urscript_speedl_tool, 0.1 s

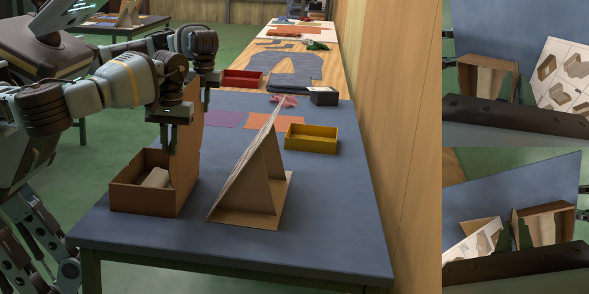R -111 446 1195, 0 100 -1, -98 1 18, 12. L -43 443 1576, 0 100 0, 98 0 -19, 12. Base. Camera 662, 1 34 94, 100 -3 0

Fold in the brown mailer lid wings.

speedl(in_tool([0.001, 0.012, 0.000, 0.00, 0.00, 0.22]), a=5) # right
rq_move(220) # right
speedl(in_tool([0.000, -0.010, 0.003, 0.00, 0.00, -0.22]), a=5) # left
rq_move(219) # left
set_base([0.000, 0.000, 0.00])
